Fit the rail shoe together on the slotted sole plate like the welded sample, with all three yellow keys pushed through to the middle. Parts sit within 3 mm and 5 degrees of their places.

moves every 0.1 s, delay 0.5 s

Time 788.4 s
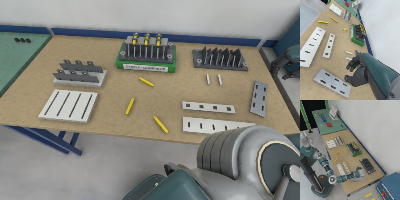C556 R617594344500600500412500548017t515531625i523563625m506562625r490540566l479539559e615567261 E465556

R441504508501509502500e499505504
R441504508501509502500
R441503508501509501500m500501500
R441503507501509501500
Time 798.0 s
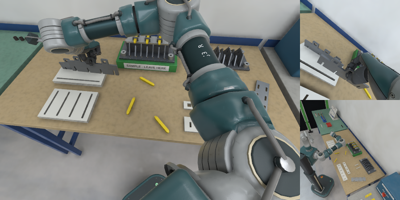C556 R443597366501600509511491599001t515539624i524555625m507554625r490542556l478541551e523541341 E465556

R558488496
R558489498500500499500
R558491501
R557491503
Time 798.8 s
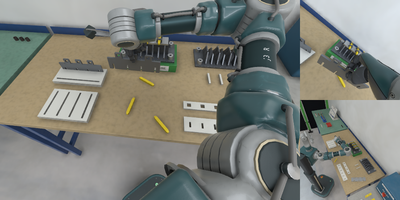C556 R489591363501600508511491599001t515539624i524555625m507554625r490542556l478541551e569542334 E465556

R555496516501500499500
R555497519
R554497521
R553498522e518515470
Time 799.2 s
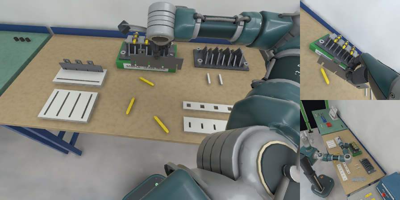C556 R512590367501600508510492599001t515539624i524555625m507554625r490542556l478541551e590547320 E465556

R551500524t502521492m498488494r500501500
R550500526501500499500
R550501528
R549501529
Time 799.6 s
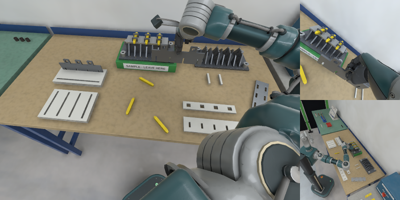C556 R534590375502600508510492599001t515539624i524555625m507554625r490542556l478541551e602554305 E465556

R548501529t502522491m501490494
R548501529e500504499
R548501529
R548501529
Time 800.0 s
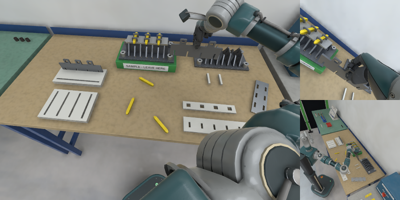C556 R554591387502600508510492599001t515538625i523555625m504553625r490543556l478541551e607557298 E465556

R547501528500500499500
R545501527
R538502523
R530503519
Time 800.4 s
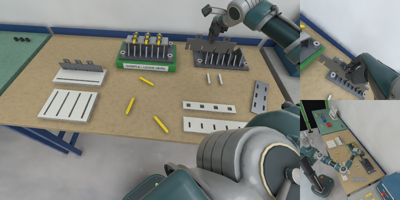C556 R573593399502600508510492599001t515538625i523554625m506553625r490543556l478541551e607558297 E465556

R519505512
R510506506
R504503501
hold
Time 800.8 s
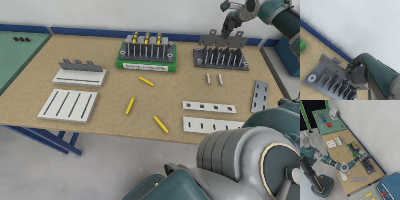C556 R592595411502600507509493599001t515538625i523554625m506553625r490543556l478541551e604555302 E465556

R499497498
hold
hold
hold
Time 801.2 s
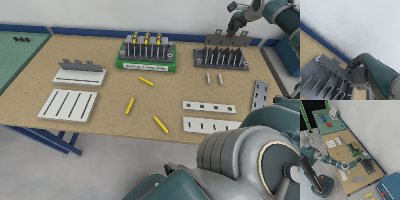C556 R598598415502600507509493599001t515538625i523554625m506553625r490543556l478541551e602554304 E465556

hold
R498496497
hold
R498496497
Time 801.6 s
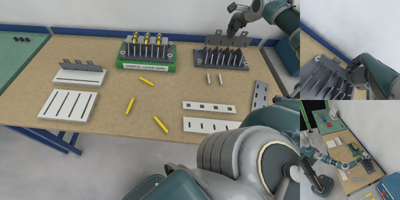C556 R598598415502600507509492599001t515538625i523554625m506553625r490543556l478541551e602554304 E465556

hold
hold
hold
R499498498500499500500t500522491i498491496m499490495
R499500498499498500500
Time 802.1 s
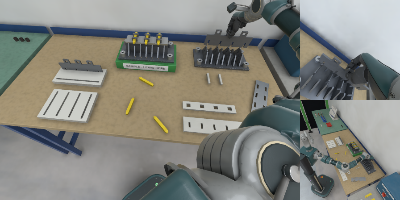C556 R597598415502600507509492599001t515538625i523554625m506553625r490543556l478541551e602554304 E465556

R499502498498497501500
R499502499498496501500
R498502499498497501500
R498502498499498500500
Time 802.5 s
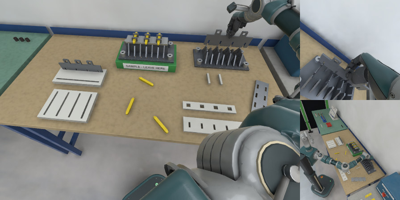C556 R597598415502600507509493599001t515538625i523554625m506553625r490543556l478541551e603554304 E465556

R498503497499499500500
R500503497
R500503498
R499503498
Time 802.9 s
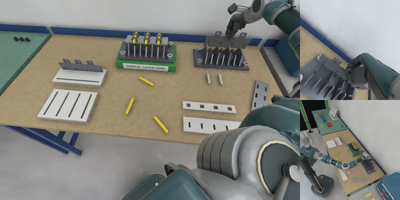C556 R597600415501600505505495600001t515538625i523555625m505554625r490543556l478541551e602554305 E465556

R499502498
R499502497
R500502497
R499503498
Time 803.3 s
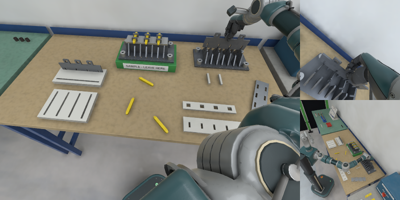C556 R597603415501600503504496600001t515538625i523555625m505554625r490543556l478541551e601554306 E465556

R500503499
R499502499
R499502499
R498502499
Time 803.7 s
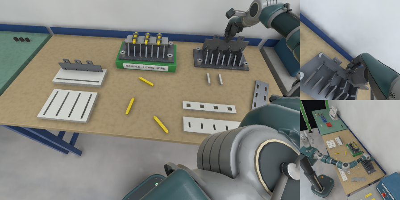C556 R597605415501600503504496600001t515538625i523555625m505554625r490543556l478541551e601554306 E465556

R499503499
R499502498
R499502497
R499502497
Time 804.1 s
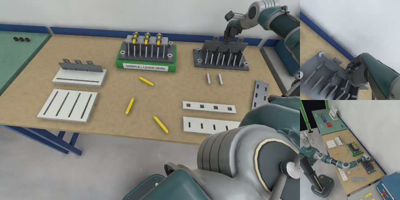C556 R597607416501600503504497600001t515538625i523555625m505554625r490543556l478541551e601554307 E465556

R499503498
R499503498
R499502498
R499502498
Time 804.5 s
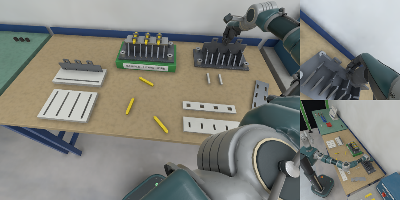C556 R597610416501600503504497600001t515538625i523555625m505554625r490543556l478541551e601554307 E465556

R499502498
R499503497
R499503497
R499503497
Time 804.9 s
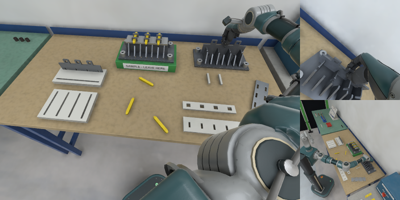C556 R597612416501600503504497600001t515538625i523555625m505554625r490543556l478541551e600554307 E465556

R499502498
R499502498
R499501497
R499501497
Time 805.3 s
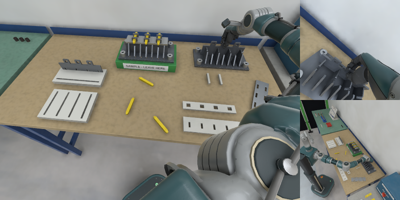C556 R597614416501600503504497600001t515538625i523555625m505554625r490543556l478541551e600554308 E465556

hold
R499501498
hold
R499497498500500500500
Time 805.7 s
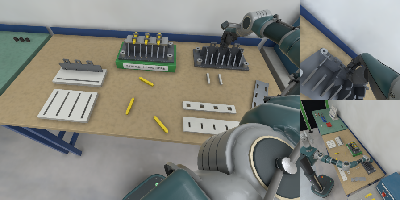C556 R597616416501600504504496600001t514538625i523555625m505553625r490543556l478541551e600554309 E465556

hold
hold
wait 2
R499496498
hold
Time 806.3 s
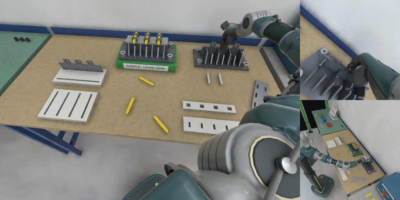C556 R597616416501600504504496600001t515538625i523555625m505553625r490543556l478541551e600554309 E465556

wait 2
R499499498t500516494i499493498m500492496
Rt500506498i500498499m500497498
Rt500499500i500501500m500501500
Rt500499500i500501500m500501500
Rt500499500i500502500m500502500
Rt500498500i500503500m500502500
Rt500496500i500505500m500505500r500499501l500499501
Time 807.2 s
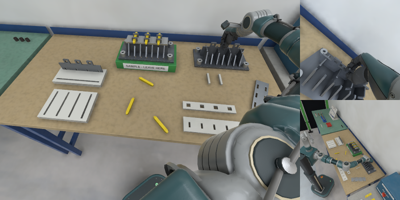C556 R597616416500600504504496600001t514538625i524555625m505554625r490543556l478541551e600554308 E465556

Ri500503500r500500503l501497503
Rt500498499i500502500m501504500r500498505l500499504
Rr500499503l501499503
R499498497r500497504l501500505
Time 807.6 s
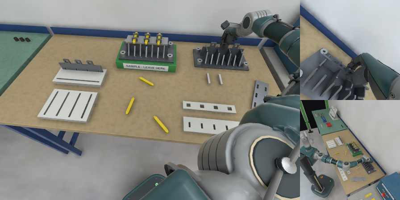C556 R597616417500600504504496600006t514535625i524557625m505556625r490543556l478541551e600554309 E465556

R499494497r500498504
R499489498
R499481498r500500502l500500502
R497474497r500501502
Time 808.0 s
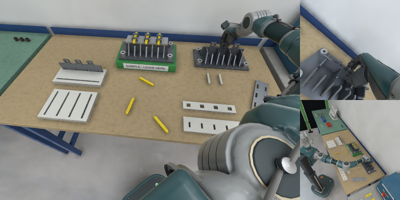C556 R597616416500600504504496600013t514532624i524560625m506561625r490541561l478540554e600554309 E465556

R488470496
R475471495
R459476493
R449481491
